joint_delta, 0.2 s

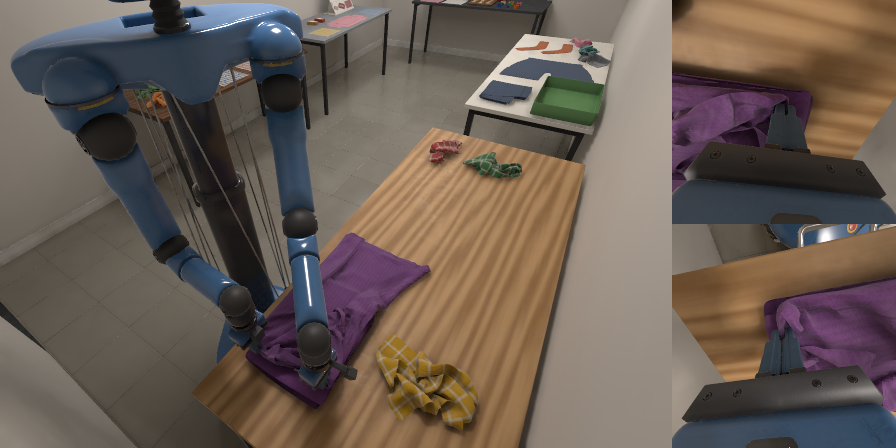R joints -20 -2 103 0 -99 -7, 410 -92 871, 3 2 -100, -47 88 0, 6. L joints -20 34 53 0 -86 -134, 594 24 871, 0 0 -100, 43 -90 0, 2. Torso joints 767. Base. Camera 958 -96 1798, -65 34 -68, 49 87 -4

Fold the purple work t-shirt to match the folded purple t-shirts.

R505501499500499498515 L500505490502505500518 B500500500
